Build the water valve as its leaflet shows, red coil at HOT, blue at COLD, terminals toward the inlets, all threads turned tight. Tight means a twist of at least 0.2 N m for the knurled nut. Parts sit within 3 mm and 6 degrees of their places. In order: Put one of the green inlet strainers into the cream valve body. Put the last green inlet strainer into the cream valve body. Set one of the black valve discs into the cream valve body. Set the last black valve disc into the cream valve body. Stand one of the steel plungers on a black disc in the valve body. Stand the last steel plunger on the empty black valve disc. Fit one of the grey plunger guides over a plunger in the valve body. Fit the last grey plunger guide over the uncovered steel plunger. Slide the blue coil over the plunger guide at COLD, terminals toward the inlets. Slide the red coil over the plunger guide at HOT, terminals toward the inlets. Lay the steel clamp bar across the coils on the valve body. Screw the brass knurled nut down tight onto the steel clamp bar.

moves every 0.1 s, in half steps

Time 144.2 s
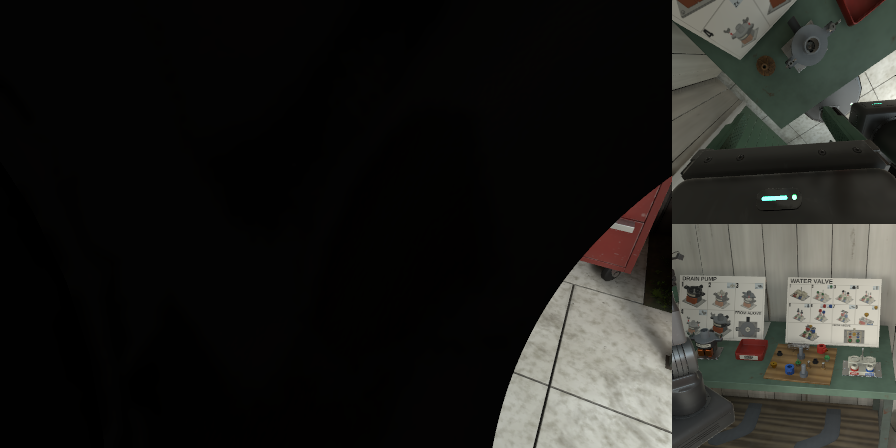C538 R444575261500600500590500544110e526475252

R501500501500500500460
R511502515500504500460
R521508536500508500460
R538514565500514500500
R551520590500520500460
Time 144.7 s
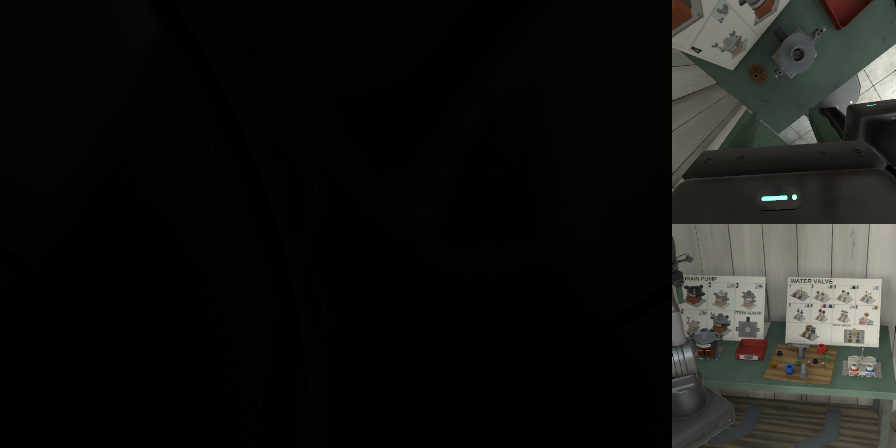C538 R450578272500600500593500536070e528474255

R559524605500524500460
R563526609500526500460
R565526610501526501477
R566526612503526500500
R565526613501526499500
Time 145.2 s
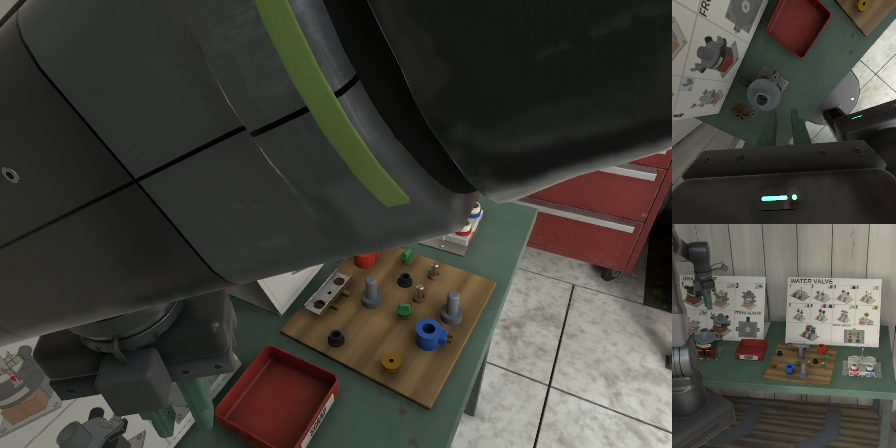C538 R467585301500600499599500513019e532473262

R563526612501526499500
R563526612501526499500
R563526612503526500500
R563526612503526500500
R565528610501526499500
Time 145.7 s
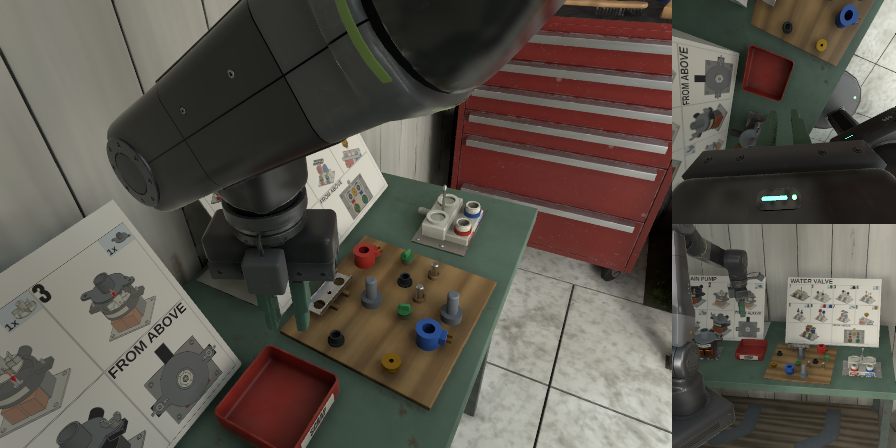C538 R484593331500600499599500488019e530475274

R565528613501526499500
R563526612503526500500
R563526612503526500500
R563526612501526499500
R563526612501524499500
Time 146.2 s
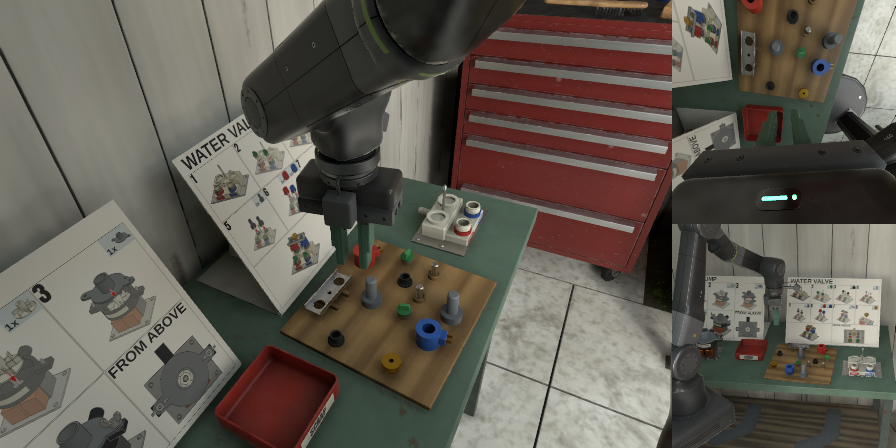C538 R501600362500600499594500465019e527482294

R563526612501524499500
R563526612501526501500
R562528610501526501500
R562530608501526499500
R559536602501524499500
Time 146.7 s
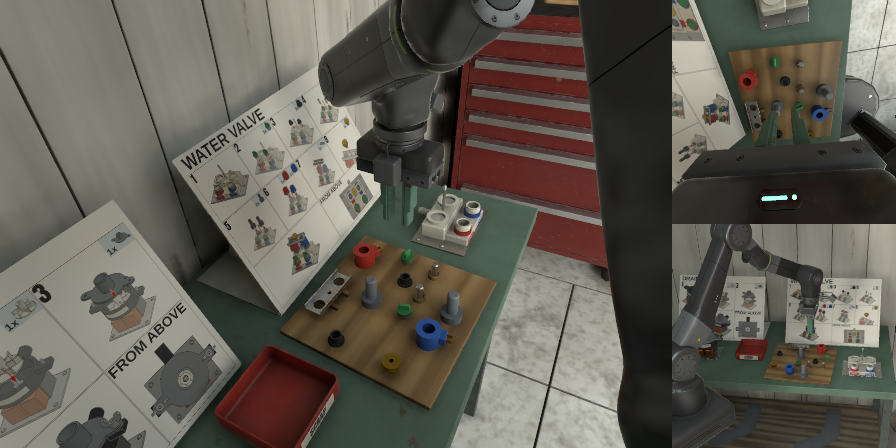C538 R518608392500600499582500443019e530493316

R548548584501520499500
R534562561503514500500
R520556534503508500500
R508538512
R501520501
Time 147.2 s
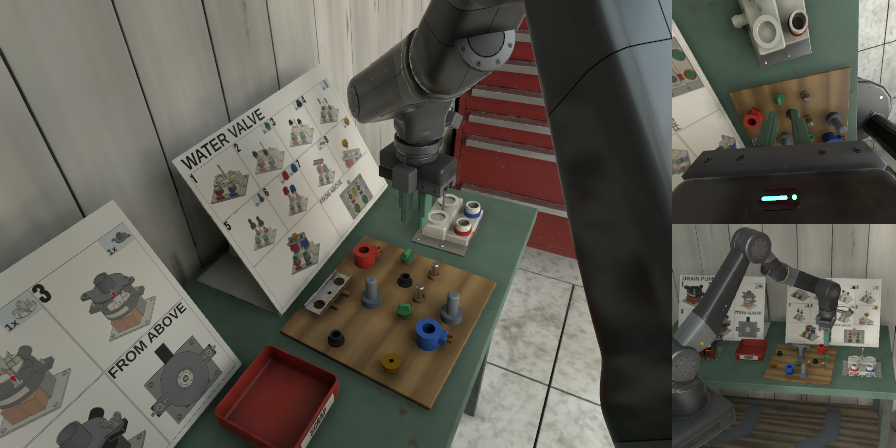C538 R525621403500600500577500436019e531505330

R500510497
hold
R499500499
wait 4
R500498497
R501496496
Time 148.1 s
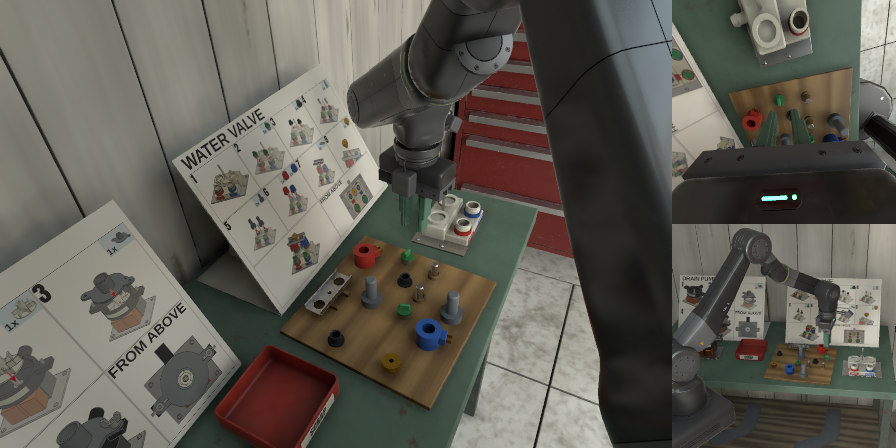C538 R524622403500600500577500436019e531506331

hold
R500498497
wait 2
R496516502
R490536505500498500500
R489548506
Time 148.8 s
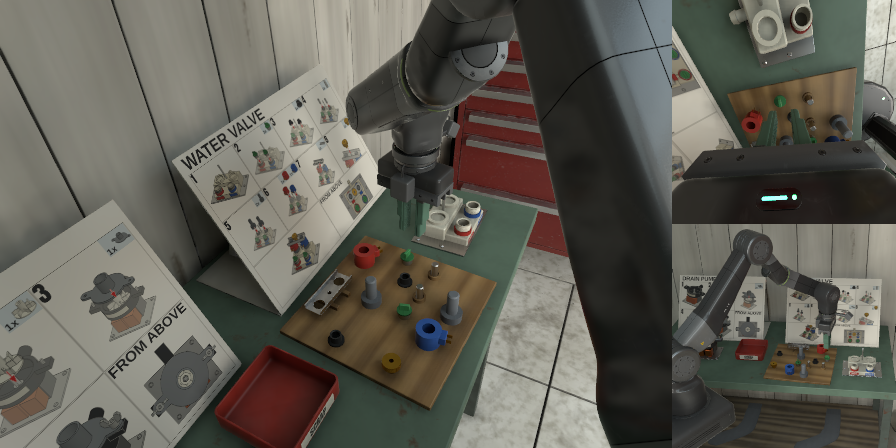C538 R523626404500600500577500437019e530508333

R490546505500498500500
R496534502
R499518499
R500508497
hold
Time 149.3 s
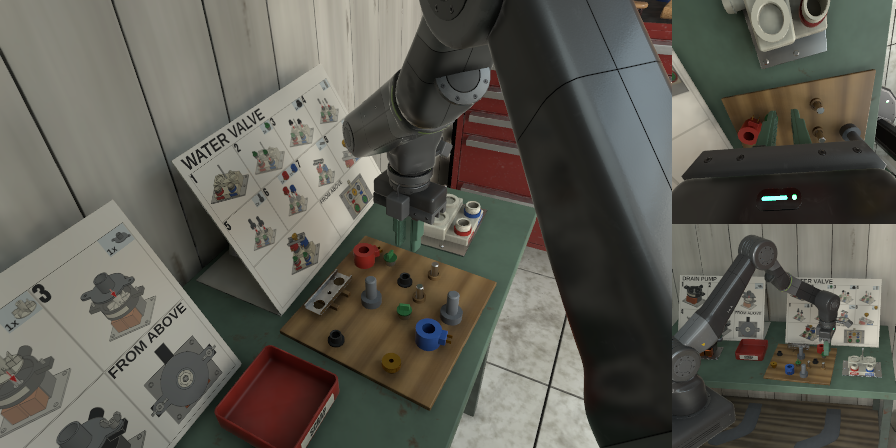C538 R522634405500600500578500437019e528513336

R500500500
hold
hold
hold
R477488498500482500500
R457482496500468500500
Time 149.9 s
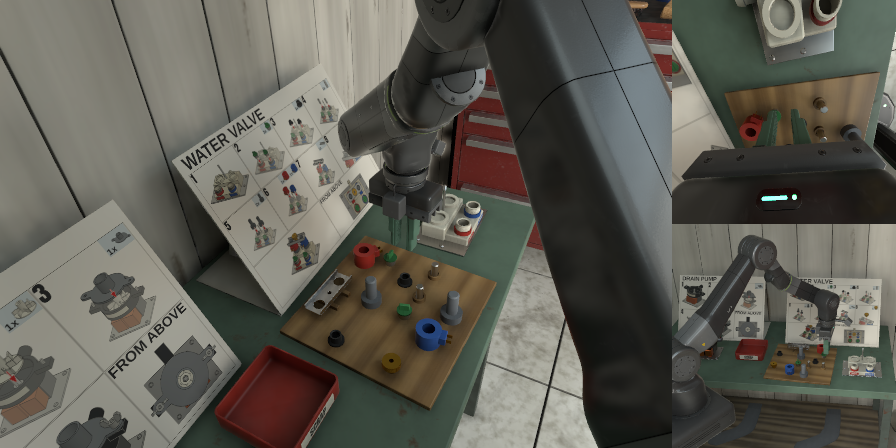C538 R519633405500600500583500444019e527513336

R462492498500472500500
R479508497500484500500
R491510498
R499506499
hold
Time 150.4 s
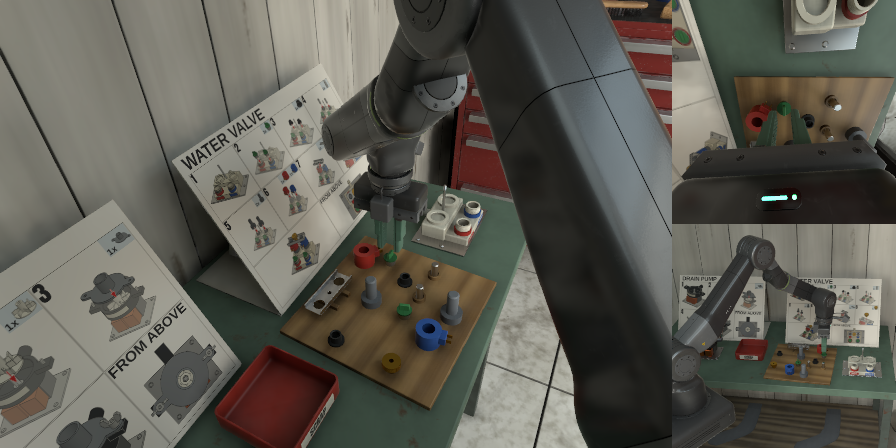C538 R515634405500600500588500453019e524514336

hold
hold
R501508499
R501520499
R500526497
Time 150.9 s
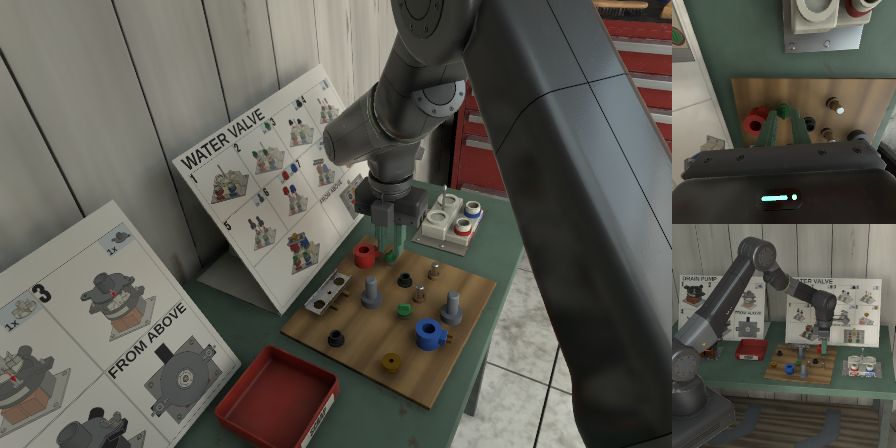C538 R515638405500600500588500453019e524516337

R499522499
R499512499
hold
hold
R501500499500500500481
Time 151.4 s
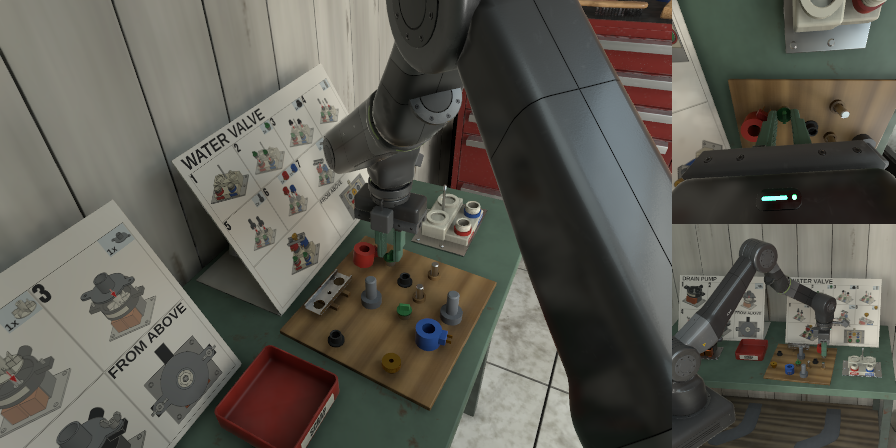C538 R515640405500600500588500453019e523517338

hold
hold
R500498497
hold
hold
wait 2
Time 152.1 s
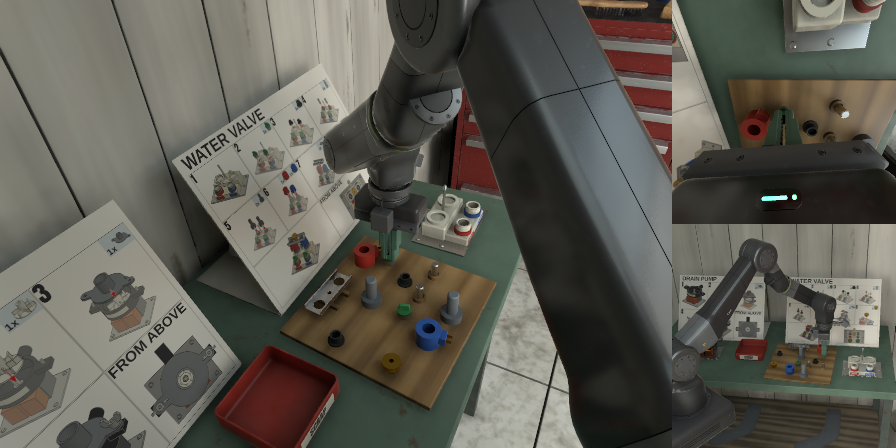C538 R515640405500600500588500453004e523517338

R501484499
R504472501
R523464513
R545462530
R570468548500502500500
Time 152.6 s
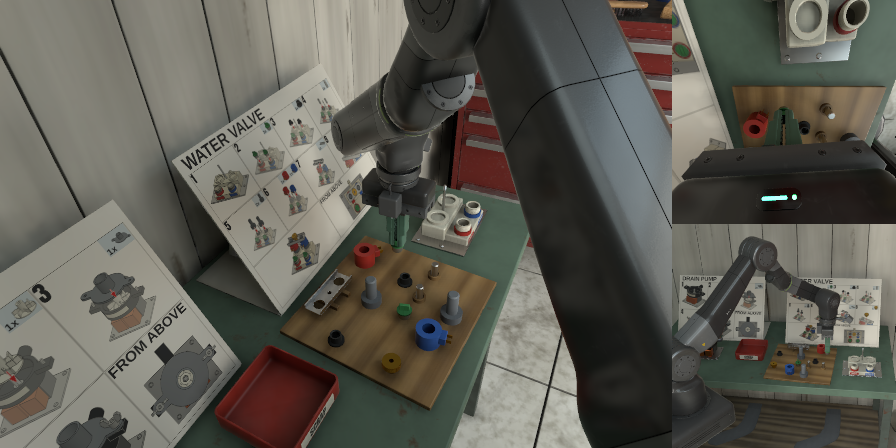C538 R520633408500600500588500453004e527515338

R588476558
R595480562500502500500
R595480565503504500500
R595482562
R589484560501502499500
